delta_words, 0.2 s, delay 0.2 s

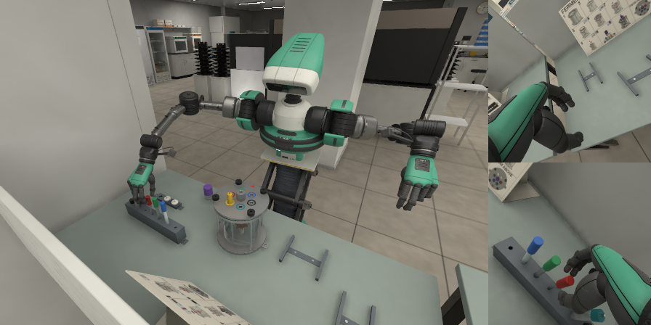R -383 556 676, -1 100 -1, -29 -1 -96, 33, tips 14 23 124, 24 71 125, 6 71 125, -10 41 66, -21 39 59. L 476 440 519, -1 100 0, 45 0 89, 46, tips 15 -16 124, 24 -77 125, 6 -77 125, -10 -40 66, -22 -39 60. Base. Camera 703, 0 51 86, 100 1 0

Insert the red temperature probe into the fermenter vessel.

R right 0 close 15t501509500i500491500m500490500r500500500l500499500 L right 0 close 1t500500500i500500500r500500500l500500500 B500500500
